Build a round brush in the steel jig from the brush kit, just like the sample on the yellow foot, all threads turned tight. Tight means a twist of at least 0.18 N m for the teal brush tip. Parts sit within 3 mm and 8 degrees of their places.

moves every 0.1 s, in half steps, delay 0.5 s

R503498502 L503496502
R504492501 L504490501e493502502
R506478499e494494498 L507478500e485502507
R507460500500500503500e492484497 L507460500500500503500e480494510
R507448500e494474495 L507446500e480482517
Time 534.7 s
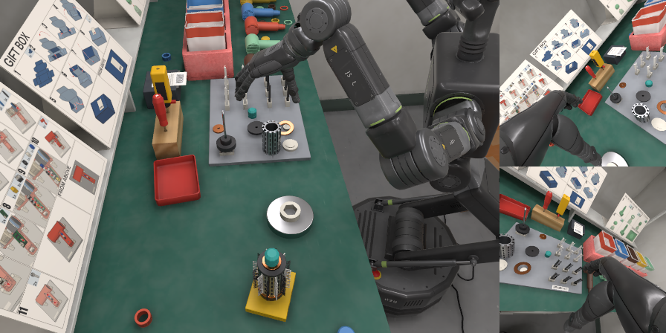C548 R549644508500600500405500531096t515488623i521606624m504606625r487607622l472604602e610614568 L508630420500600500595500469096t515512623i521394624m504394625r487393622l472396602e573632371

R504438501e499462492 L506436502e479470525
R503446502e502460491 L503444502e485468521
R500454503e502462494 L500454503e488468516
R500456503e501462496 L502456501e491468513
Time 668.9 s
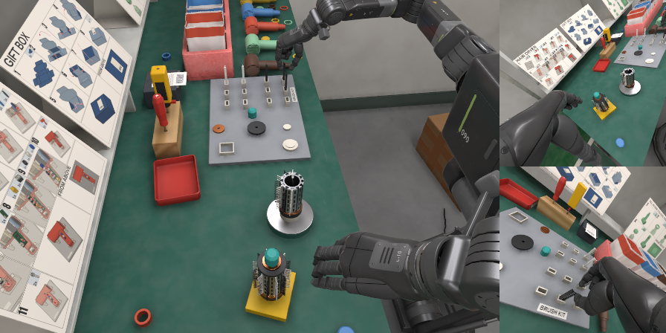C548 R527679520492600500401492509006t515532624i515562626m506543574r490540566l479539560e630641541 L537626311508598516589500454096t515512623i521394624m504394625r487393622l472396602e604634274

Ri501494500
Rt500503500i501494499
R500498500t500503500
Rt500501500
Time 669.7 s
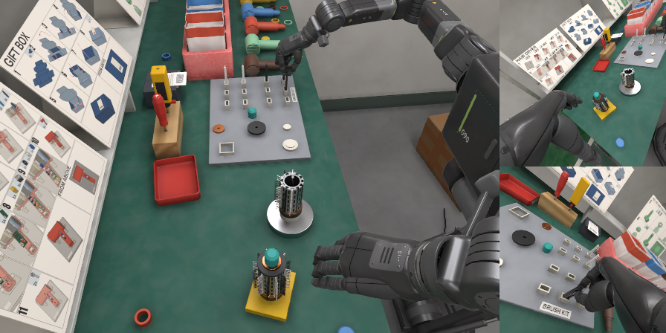C548 R527684520492600500401491509000t515537624i517553626m506543575r490540566l479539560e630641541 L537626311508598516589500454096t515512623i521394624m504394625r487393622l472396602e604634274

R500462470502504501500t501513496i502488495m500500497r500500497l501501498
R498466442502510501500m500500497l500500498
R498468412500514500500m500500497r500500497l500500498
R498470392500516500500m500500497r500500497l500500498e443454490 Le498500499
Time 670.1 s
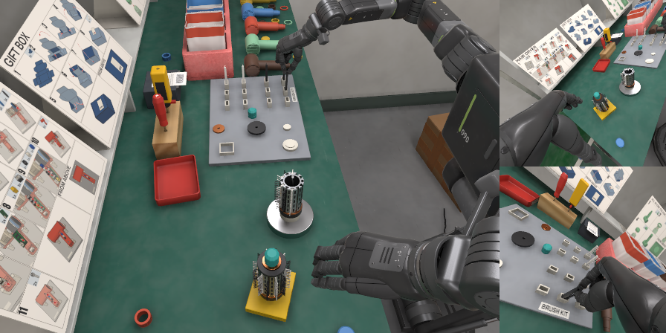C548 R527682520492600500401492510000t515538624i517551625m506543573r490540564l478539558e630641541 L537626311508598515589500454096t515512623i521394624m504394625r487393622l472396602e604634274

R498468384500518500500e430442483
R498466382500518500500t502512496m500500497r500501498l500501498e419430475 Le504498498
R498468384500520500500e412426465
R498466384500518500500e406424453
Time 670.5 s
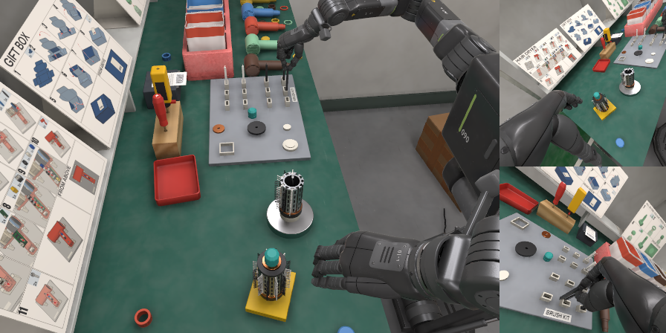C548 R527675512491600501401491514000t515538624i517551625m506543569r490540561l479540555e628639540 L537626311508598515589500454096t515512623i521394624m504394625r487393622l472396602e604634274

R499468383498518499500m500501498r499501499l500501499e403420439
R499470383498518499500
R498468384500520500500
R498466384500520500500m500501499r500501499
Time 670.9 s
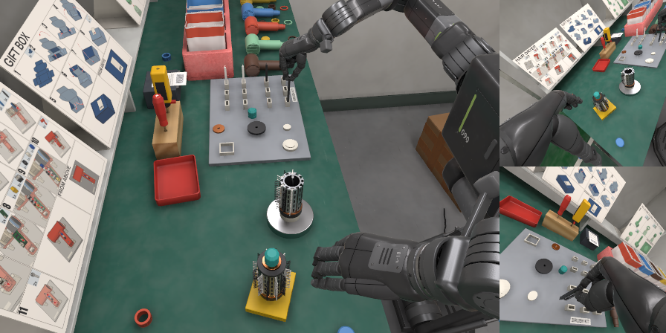C548 R526669490491600502404491525000t515538624i517551625m506543565r490540558l479540552e615629538 L537626311508598515589500454096t515512623i521394624m504394625r487393622l472396602e604634274

R499466383498518499500
R501466384498518499500e430442389
R501468384500518500500e439446381
R500468386500518500500e449454378
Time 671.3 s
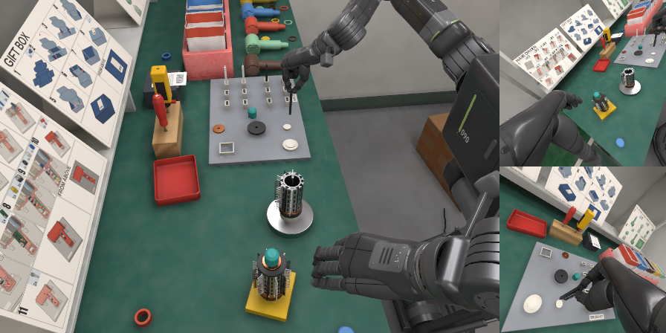C548 R526663467491600503408491538000t515538624i517551625m506544563r490541557l478541551e596613526 L537626311508598515589500454096t515512623i521394624m504394625r487393622l472396602e605633273

R500466386500518500500e455464375
R499466387499518502500e465472375
R500468388499518502500e474478374
R501470394497518500500
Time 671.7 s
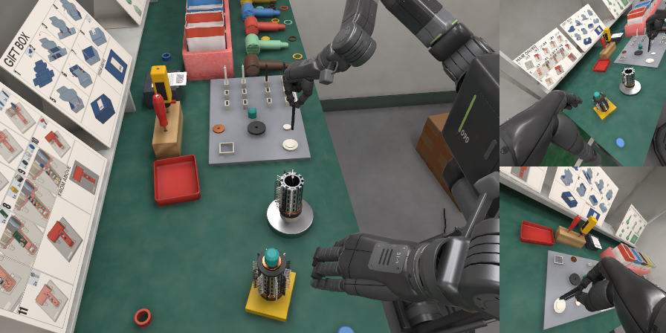C548 R526656443492600505413491549000t515538624i517551625m506545562r490542556l478542551e580601506 L537626310508598516589500454096t515512623i521394624m504394625r487393622l472396602e605633273

R502472407498516499500
R501478424500512500500
R501486448500508500500
R501494471e506492458
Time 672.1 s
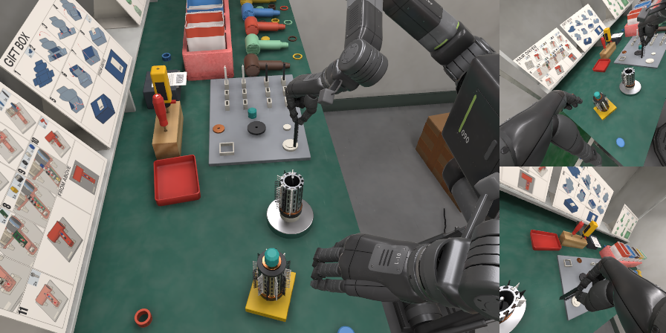C548 R525650420492600506420491560000t515538624i517551625m506545562r490542556l478542551e571593481 L537626310508598516589500454096t515512623i521394624m504394625r487393622l472396602e605633273

R501498488499502502500e509488474
R502502497e510486483
R501504498e507492488
R502508501
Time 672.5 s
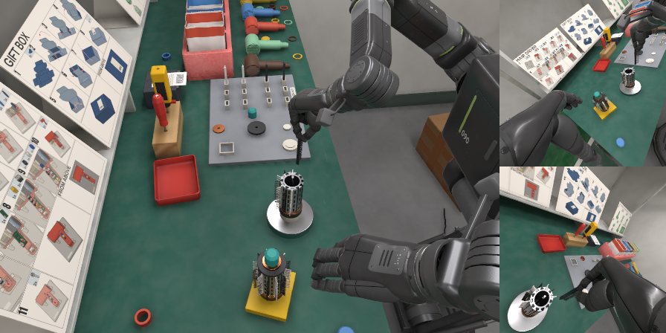C548 R525645402494600506427491568000t515538624i517551625m506545562r490542556l478542551e568591460 L537626310508598516589500454096t515512623i521394624m504394625r487393622l472396602e605633273

R502506501
hold
hold
hold
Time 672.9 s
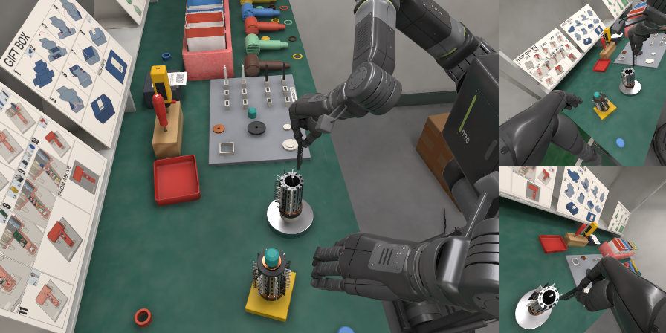C548 R525646399493600506428491569000t515538624i517551625m506545562r490542556l478542551e569589454 L537626310508598516589500454096t515512623i521394624m504394625r487393622l472396602e605633274

hold
R503498502
R506498505
R505498506
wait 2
